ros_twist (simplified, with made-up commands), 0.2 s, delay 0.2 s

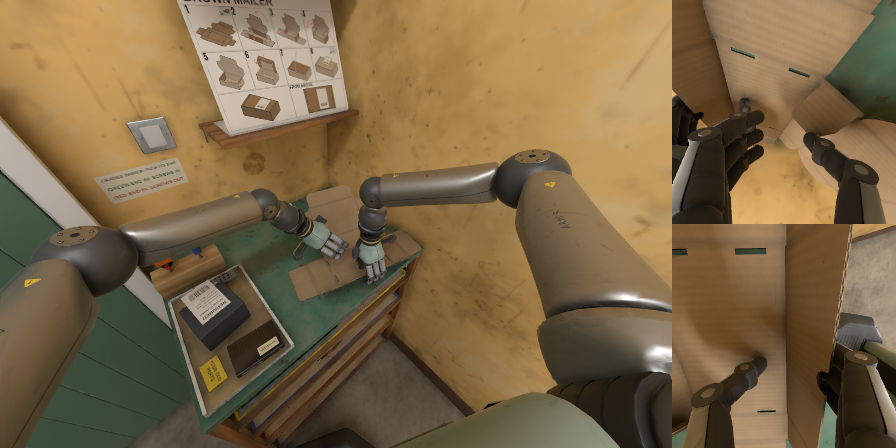R 546 -246 861, -2 -1 -100, -97 -23 3, 39, tips 0 -29 144, 23 28 147, 0 28 146, -23 28 146. L 634 -163 923, 13 -62 -77, 92 36 -14, 45, tips 0 32 145, 23 -31 147, 0 -31 146, -23 -31 147. Base. Head -16 41. Camera 134 -23 1468, 73 -21 -66, -28 -96 0

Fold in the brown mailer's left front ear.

right_twist: {linear: {x: -0.012, y: -0.098, z: 0.038}, angular: {x: 0.05, y: -0.20, z: -0.08}}
right_gripper: {position: 0.017}
right_thumb: {thumb_x: 0.000, thumb_y: 0.034, thumb_z: -0.002}
right_index: {index_x: 0.000, index_y: -0.033, index_z: 0.000}
right_middle: {middle_x: 0.000, middle_y: -0.034, middle_z: 0.000}
right_ring: {ring_x: 0.000, ring_y: -0.032, ring_z: 0.000}
left_twist: {linear: {x: -0.144, y: 0.105, z: -0.018}, angular: {x: 0.53, y: -0.20, z: -0.03}}
left_gripper: {position: 0.046}
left_thumb: {thumb_x: 0.000, thumb_y: 0.000, thumb_z: 0.000}
left_index: {index_x: 0.000, index_y: 0.000, index_z: 0.000}
left_middle: {middle_x: 0.000, middle_y: 0.000, middle_z: 0.000}
left_ring: {ring_x: 0.000, ring_y: 0.000, ring_z: 0.000}
cmd_vel: {linear: {x: 0.000, y: 0.000}, angular: {z: 0.00}}
head: {pan: 0.00, tilt: 0.00}
